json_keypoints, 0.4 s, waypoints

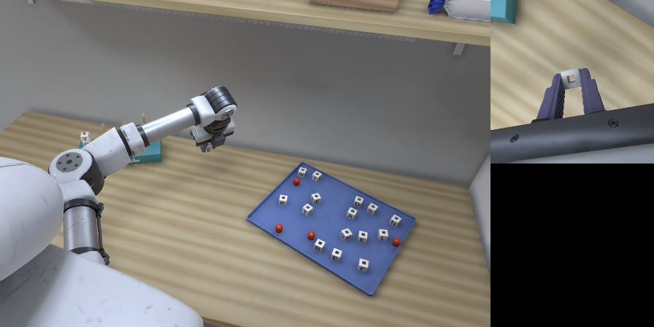R 870 120 124, 26 32 -91, 78 -63 0, 21. Base. Camera 91 -289 867, 69 26 -68, 36 -93 2
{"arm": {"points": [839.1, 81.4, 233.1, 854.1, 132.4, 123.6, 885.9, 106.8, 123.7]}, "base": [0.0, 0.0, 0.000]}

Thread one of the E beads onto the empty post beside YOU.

{"arm": {"points": [822.1, 187.2, 253.2, 849.7, 229.6, 143.9, 863.8, 215.4, 143.8]}}
